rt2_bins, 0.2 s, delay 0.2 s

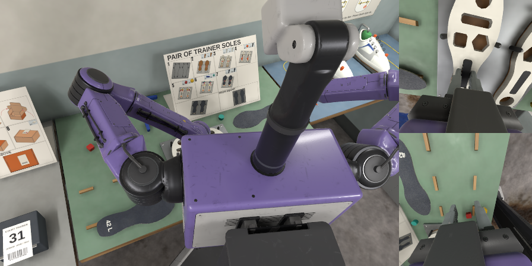R 394 -252 122, 0 0 -100, -89 -46 0, 42. L 302 107 48, 0 0 -100, 32 -95 0, 22. Base. Camera -231 190 968, 60 -10 -79, -10 -99 5

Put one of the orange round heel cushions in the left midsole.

0 128 128 128 128 128 128 142 127 128 133 128 128 128 169 128 128 128
